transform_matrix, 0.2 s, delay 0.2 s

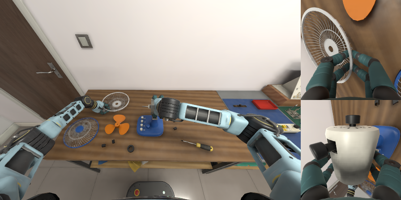R 498 -34 236, 65 14 -75, -75 2 -66, 81, tips 19 -46 131, 19 51 131, -19 51 132, -19 -47 132. L 627 352 37, 40 -24 -88, -76 45 -47, 0, tips 19 4 129, 19 -7 130, -19 -6 131, -19 4 130. Base. Head 0 47. Camera 135 2 680, 68 0 -73, 0 -100 0
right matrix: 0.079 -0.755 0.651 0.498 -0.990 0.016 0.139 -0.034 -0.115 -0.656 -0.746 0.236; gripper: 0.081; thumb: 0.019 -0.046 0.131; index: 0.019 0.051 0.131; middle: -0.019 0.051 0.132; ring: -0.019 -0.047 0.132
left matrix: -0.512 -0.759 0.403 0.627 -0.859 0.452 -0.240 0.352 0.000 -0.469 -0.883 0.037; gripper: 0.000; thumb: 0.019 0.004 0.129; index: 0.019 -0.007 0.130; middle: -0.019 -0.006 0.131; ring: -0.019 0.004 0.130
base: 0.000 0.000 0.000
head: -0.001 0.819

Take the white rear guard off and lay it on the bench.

right matrix: 0.081 -0.755 0.651 0.497 -0.991 0.010 0.135 -0.035 -0.109 -0.656 -0.747 0.238; gripper: 0.066; thumb: 0.018 -0.007 0.123; index: 0.017 -0.010 0.112; middle: -0.021 -0.014 0.112; ring: -0.021 0.013 0.112
left matrix: -0.510 -0.760 0.402 0.627 -0.860 0.452 -0.236 0.352 -0.002 -0.466 -0.885 0.033; thumb: 0.018 -0.017 0.116; index: 0.019 0.031 0.098; middle: -0.019 0.033 0.098; ring: -0.018 -0.029 0.103
